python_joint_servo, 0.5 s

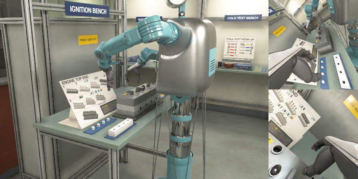R joints 54 28 -81 123 19 -97 83, 389 -68 192, 0 -1 -100, 100 0 0, 71, tips 15 4 124, 23 88 125, 6 93 125. L joints 69 108 -88 122 121 -47 -64, 273 397 263, 0 0 -100, -50 86 0, 41, tips 15 -19 125, 24 -75 125, 6 -75 125. Torso joints 451. Base. Camera -441 1443 572, 46 -85 -25, -88 -48 0
right.servo_j([0.936, 0.493, -1.409, 2.139, 0.328, -1.688, 1.455])
right.gripper.move(0.071)
right.move_thumb(0.015, 0.004, 0.124)
right.move_index(0.023, 0.088, 0.125)
right.move_middle(0.006, 0.093, 0.125)
left.servo_j([1.213, 1.883, -1.536, 2.130, 2.108, -0.822, -1.121])
left.gripper.move(0.041)
left.move_thumb(0.015, -0.019, 0.125)
left.move_index(0.024, -0.075, 0.125)
left.move_middle(0.006, -0.075, 0.125)
torso.move(0.451)
base.move(0.000, 0.000, 0.000)

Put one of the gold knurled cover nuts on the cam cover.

right.servo_j([0.930, 0.750, -1.338, 2.040, 0.405, -1.367, 1.299])
right.gripper.move(0.046)
right.move_thumb(0.015, 0.018, 0.124)
right.move_index(0.023, 0.077, 0.125)
right.move_middle(0.006, 0.076, 0.125)
left.servo_j([1.214, 1.885, -1.535, 2.131, 2.109, -0.823, -1.122])
left.gripper.move(0.042)
left.move_thumb(0.015, -0.018, 0.125)
